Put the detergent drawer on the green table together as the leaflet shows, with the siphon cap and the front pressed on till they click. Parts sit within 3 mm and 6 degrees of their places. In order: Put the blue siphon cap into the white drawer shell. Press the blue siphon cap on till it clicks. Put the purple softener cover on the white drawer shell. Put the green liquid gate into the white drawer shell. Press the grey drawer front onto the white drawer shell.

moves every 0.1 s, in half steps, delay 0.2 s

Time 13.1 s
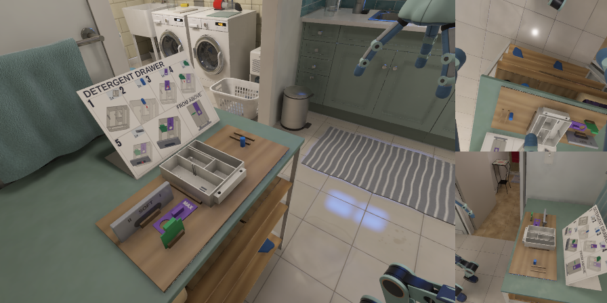C539 R585548364500600500425500434142t500418647i571541647m429541647e650489306

hold
B504501500
B513503500
B525506500
B538509500
B548512500
B555514500
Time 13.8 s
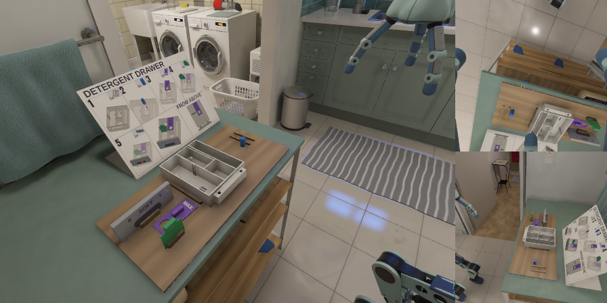C539 R577548369499600500425500434142t500418647i571541647m429541647e641489312

B559515500
B561515500
B559515500
B554513500
B547512500
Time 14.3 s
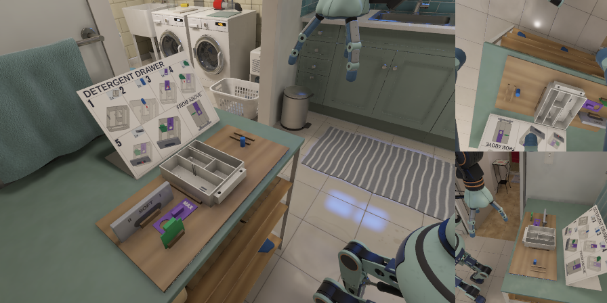C539 R550548389500600500425500434142t500418647i571541647m429541647e615489331

B537509500
B527507500
B514504500
hold
hold
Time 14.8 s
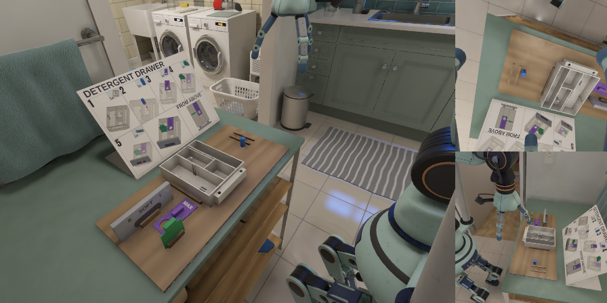C539 R534548400500600500425500434142t500418647i571541647m429541647e599489342

hold
hold
hold
hold
hold
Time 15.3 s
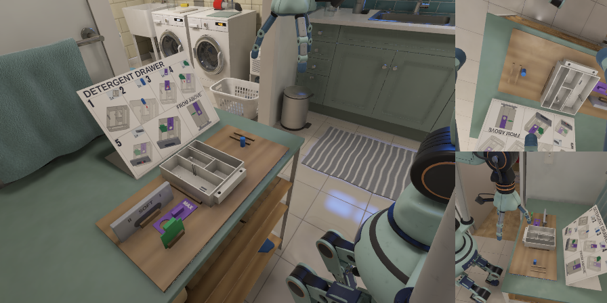C539 R535548399500600500425500434142t500418647i571541647m429541647e599489342

R497510503t500512500i490494500m510494500
R491520505
R486532508t500511499i491495499m509495499
R481544510t500507499i491495499m509495499
R475556514t500506500i490495500m510495500
R472562517500498500500t500505500i490494500m511494500
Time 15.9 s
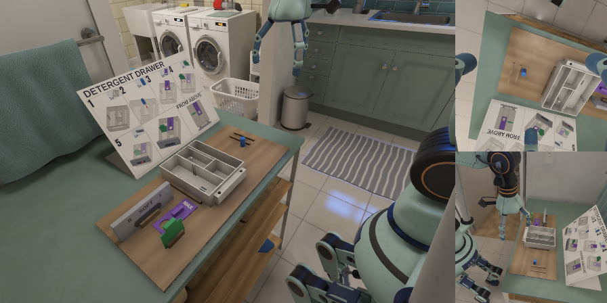C539 R532554400500600500425500434122t500431647i560534647m440534647e597490344

R472568517t500506500i489494500m511494500
R472568517t500507500i490494500m510494500
R472568517t500508500i490494500m510494500
R472568517t500508500i490494500m510494500
R472568517t500509500i490494500m510494500
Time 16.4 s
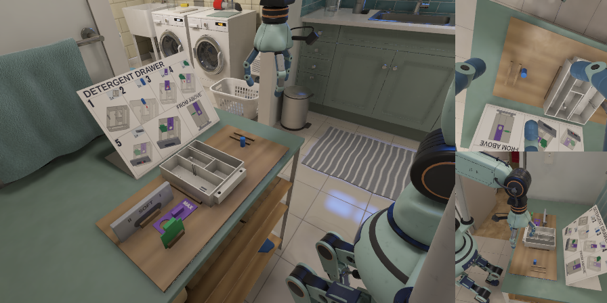C539 R525571405500600500425500434091t500441647i544526647m456526647e588492351

R470570516502498501500t500509500i490494500m510494500
R470570516t500510500i490494500m510494500
R472568517t500512500i489494500m510494500
R474566518t500512500i489494500m511494500
R472568517499498502500t500512500i491495500m509495500
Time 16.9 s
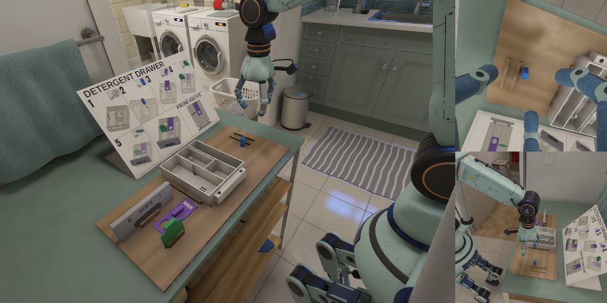C539 R517590410500600500426500433059t500455647i530517647m471517647e577497360

R469568518t500512500i495497500m505497500
R472566517t500512500i497498500m503498500
R477558515t500503499i494496498m506496498
R480548512t500512495i482490491m518490491
R484536509t500504499i495497498m505497498
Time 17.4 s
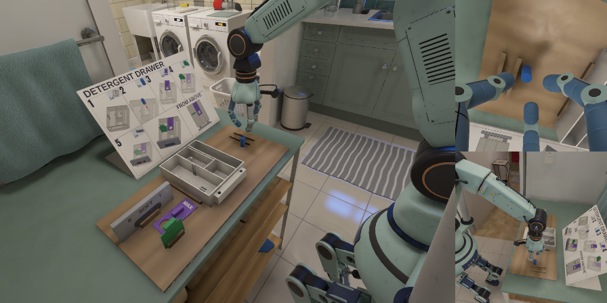C539 R509609414500600499426500432031t500474647i520511647m480511647e567504369

R489524506t500512496i489494494m511494494
R497512503t500496502i507504504m493504504
R500504500t500497502i510506504m490506504
Rt500495503m489506505
hold
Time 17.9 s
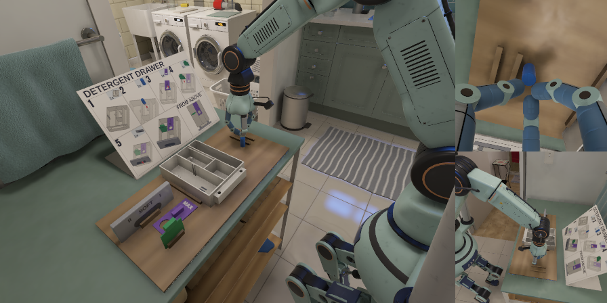C539 R506616416500600500426500432012t500481644i510506643m490506643e563507371

hold
R506502502501500498500
R510508502
R508518501
R502524501
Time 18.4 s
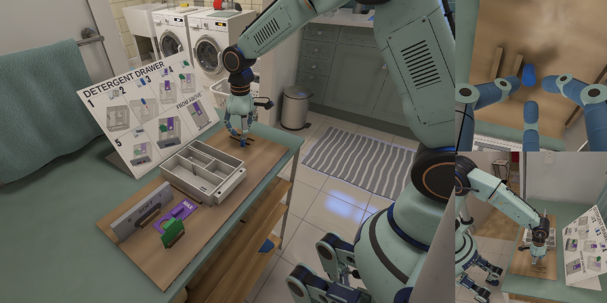C539 R507616417500600500426500432027t500478646i519511646m481511647e563507371

R500524500
R500520500
hold
hold
R500500500
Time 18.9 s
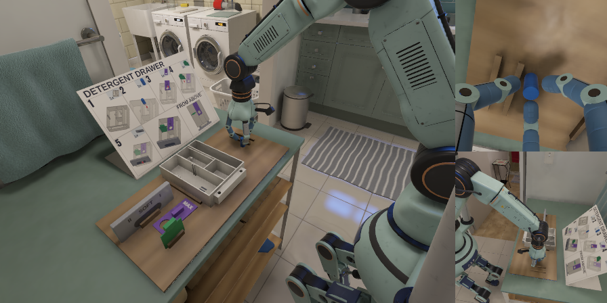C539 R507622417501600500426500432028t500478646i519511646m481511647e561509373

hold
Rt500504500i497498500m504498500
hold
Rt500504500i496498500m504498500
Rt500504500i496498500m504497500
Rt500504500i496498500m504497500
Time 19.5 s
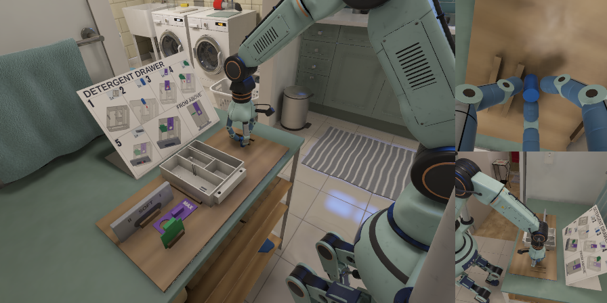C539 R507622417501600500426500432020t500482646i516510646m485509647e561509373

Rt500504500i496498500m505497500
Rt500501500i500499500m502499499
Rt500505498i494496497m507496496
Rt500510495i488493493m513493492
Rt500513493i484491490m516491490
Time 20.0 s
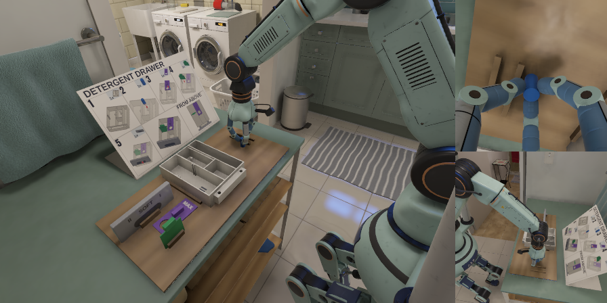C539 R507622417501600500426500432015t500485647i514508647m487507647e561509373

R500498500
R500490500t500511494
R498476499i486491492
R491456496500502500500
R478440489500508500500
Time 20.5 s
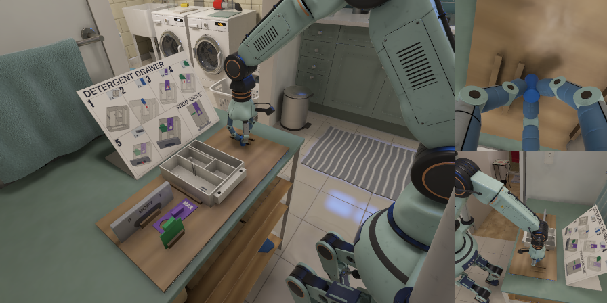C539 R507619416501600500426500432012t500486646i512508645m488506646e562508372

R455438474500516500500
R428446459500520500500t500509495i488493493m512494493
R412466450500522500500t500511495i486492492m514493492
R407486446500522500500t500511494m515492491
R405498446500522500500i486491491
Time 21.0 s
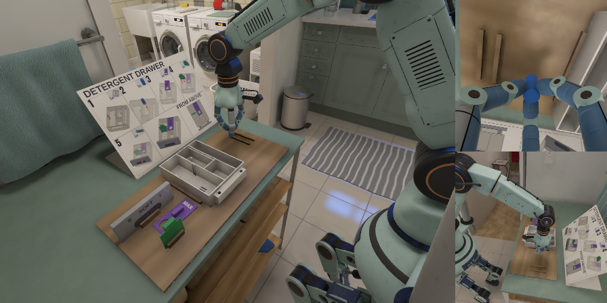C539 R493605408501600501417501444012t500486646i513508646m489506646e560507367

R405504446499522502500
R409510447499520502500
R419518453499514502500
R449530471499508502500
R483536489
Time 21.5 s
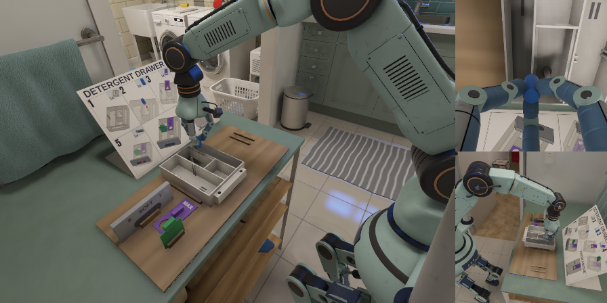C539 R468607394501600500408501460012t500486646i513507645m489506646e544517365

R498524499t500509495i488493493m512493493
Rt500507497i490495495m509495495
hold
Rt500508497
hold
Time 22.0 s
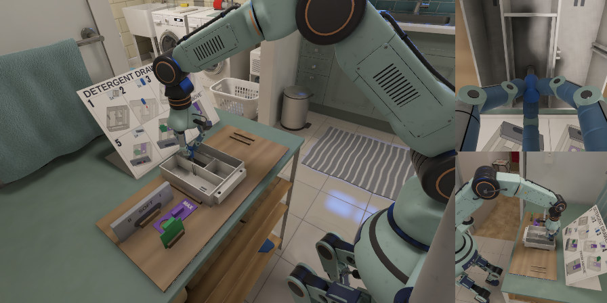C539 R466612393500600500408500461012t500485646i513507646m488506646e542520365

R499504502
R499508504
R498510506
R499510504
R500512500
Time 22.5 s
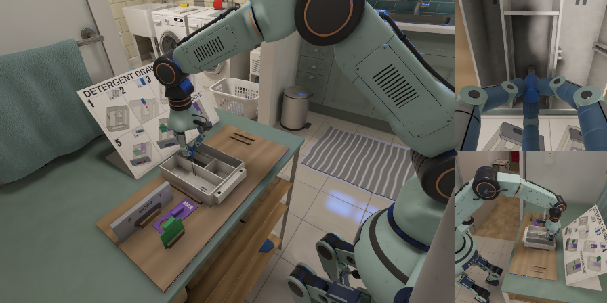C539 R465613393500600500408500461012t500485646i513507646m488506646e541521365

R501512498
R500510500
R500510500
R500510500
hold
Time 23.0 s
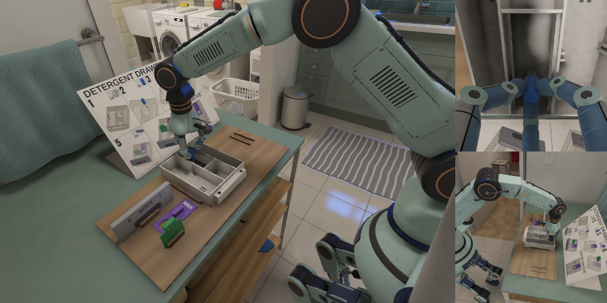C539 R465616393500600500408500461012t500485646i513507646m488506646e540521366

hold
hold
R500498500t500505498i494496497m506497497
R500496500t500501500i499499500m501499500
R500494500t500498500i501501500m499501500
Rt500497500i502502500m497502500
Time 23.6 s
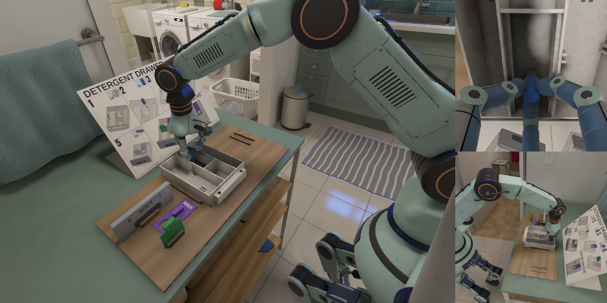C539 R465616393500600500408500461014t500485646i514508646m488507646e540522366

R500494500
R500494500
R500496500t500499500m498501500
Rt500499500i501500500m498501500
hold
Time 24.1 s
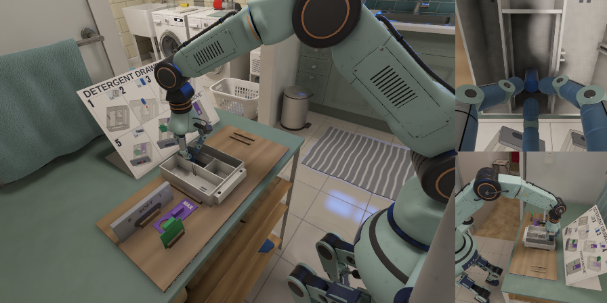C539 R465615393500600500408500461020t500482646i516509646m485509646e541521366

Rt500499500
Rt500505500i497498500m504498500
Rt500505500
Rt500505500i497498500
Rt500505500i496498500m504498500
Rt500505500m504498500
Rt500505500i496498500m504498500
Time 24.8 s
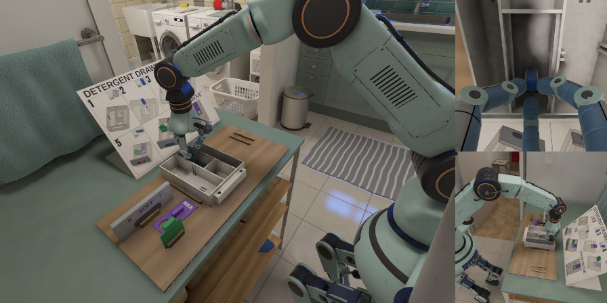C539 R465615393500600500408500461013t500486646i513508646m487507646e541521366

Rt500505500i496498500m504498500
Rt500505500i496498500m504498500
Rt500504500i496498500m504498500
Ri496497500m505497500
Ri495497500
